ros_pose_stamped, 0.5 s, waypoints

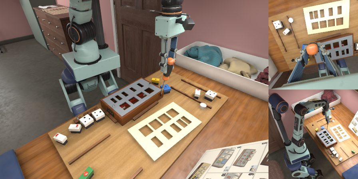R 450 181 990, 7 1 -100, 13 -99 0, 31. Base. Camera 802 -225 1278, -65 45 -61, 58 82 -1
pose: {position: {x: 0.4499, y: 0.1809, z: 0.9901}, orientation: {x: -0.997, y: -0.065, z: -0.033, w: 0.002}}
gripper: {position: 0.0314}
base: {forward: 0.0000, left: 0.0000, turn_left: 0.000}

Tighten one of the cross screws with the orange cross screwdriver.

pose: {position: {x: 0.4340, y: 0.1782, z: 0.9912}, orientation: {x: -0.998, y: -0.065, z: 0.002, w: -0.001}}
gripper: {position: 0.0278}
base: {forward: -0.0001, left: -0.0002, turn_left: 0.000}
